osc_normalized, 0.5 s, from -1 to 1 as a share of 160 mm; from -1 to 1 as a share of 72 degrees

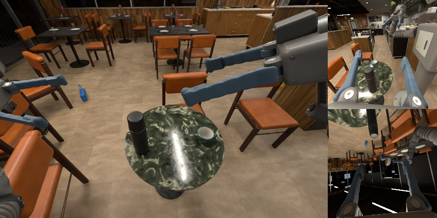R 346 -56 549, 36 78 -51, -91 42 -1, 124. L 355 312 472, 17 -98 -7, -96 -15 -22, 124. Camera 103 5 683, 74 5 -67, 7 -100 0

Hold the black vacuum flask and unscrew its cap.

[0.254, 0.346, -0.236, -0.115, 0.192, -0.097, -1.00, 0.156, -0.061, -0.512, 0.022, 0.048, 0.067, -1.00]
